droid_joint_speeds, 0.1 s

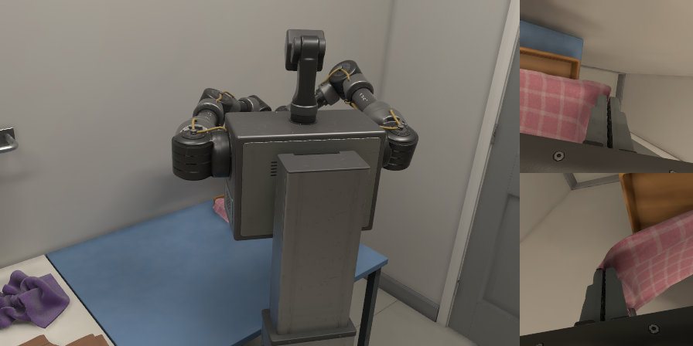R joints 105 4 -128 102 -70 -30 160, 619 -150 994, 63 -22 -75, -30 82 -49, 2. L joints 92 -10 -114 48 -42 -4 3, 736 -88 995, 52 -29 -80, 33 -80 51, 2. Torso joints 798. Base. Camera -1062 354 1755, 89 -20 -41, -21 -98 4

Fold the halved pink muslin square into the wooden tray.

[-0.03, 0.03, -0.07, -0.01, 0.03, -0.12, -0.08, 0.98, -0.07, -0.05, 0.00, -0.10, 0.09, -0.06, 0.00, 0.98, 0.001, 0.000, 0.000, 0.00]
